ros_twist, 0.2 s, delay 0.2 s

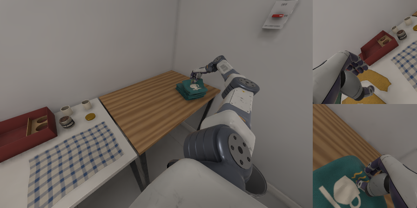R 337 -852 127, 19 -2 -98, 98 -10 19, 6, tips 23 40 124, 20 63 126, 4 59 125, -13 54 122, -28 55 109. L 485 265 267, 25 -6 -97, -94 22 -26, 41, tips 15 -18 124, 21 -75 126, 4 -75 125, -12 -75 121, -28 -77 109. Base. Head -52 40. Camera 102 -67 526, 47 -60 -64, -79 -62 0

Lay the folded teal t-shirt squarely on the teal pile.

right_twist: {linear: {x: 0.012, y: -0.009, z: -0.056}, angular: {x: 0.00, y: 0.00, z: 0.00}}
right_gripper: {position: 0.000}
right_thumb: {thumb_x: 0.000, thumb_y: 0.000, thumb_z: 0.000}
right_index: {index_x: 0.000, index_y: 0.000, index_z: 0.000}
right_middle: {middle_x: 0.000, middle_y: 0.000, middle_z: 0.000}
right_ring: {ring_x: 0.000, ring_y: 0.000, ring_z: 0.000}
right_little: {little_x: 0.000, little_y: 0.000, little_z: 0.000}
left_twist: {linear: {x: 0.000, y: 0.000, z: 0.000}, angular: {x: 0.00, y: 0.00, z: 0.00}}
left_gripper: {position: 0.042}
left_thumb: {thumb_x: 0.000, thumb_y: 0.000, thumb_z: 0.000}
left_index: {index_x: 0.000, index_y: 0.000, index_z: 0.000}
left_middle: {middle_x: 0.000, middle_y: 0.000, middle_z: 0.000}
left_ring: {ring_x: 0.000, ring_y: 0.000, ring_z: 0.000}
left_little: {little_x: 0.000, little_y: 0.000, little_z: 0.000}
cmd_vel: {linear: {x: 0.000, y: 0.000}, angular: {z: 0.00}}
head: {pan: 0.00, tilt: 0.00}
